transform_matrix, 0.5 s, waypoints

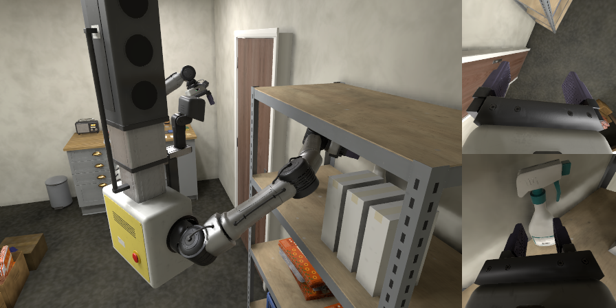R 681 -435 209, 40 -89 -23, -91 -41 3, 47. L 510 277 308, 21 -36 -91, -94 20 -29, 94. Base. Camera -424 -834 631, 66 65 -37, 70 -71 -1
right matrix: 0.123 -0.910 0.395 0.681 -0.199 -0.413 -0.889 -0.435 0.972 0.030 -0.231 0.209; gripper: 0.047
left matrix: -0.284 -0.937 0.205 0.510 -0.912 0.197 -0.359 0.277 0.295 -0.289 -0.911 0.308; gripper: 0.094
base: 0.000 0.000 0.000

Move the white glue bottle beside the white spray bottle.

right matrix: 0.288 -0.702 0.651 0.601 -0.203 -0.709 -0.675 -0.356 0.936 0.062 -0.347 0.194
left matrix: -0.283 -0.937 0.205 0.509 -0.912 0.197 -0.359 0.277 0.296 -0.289 -0.911 0.308
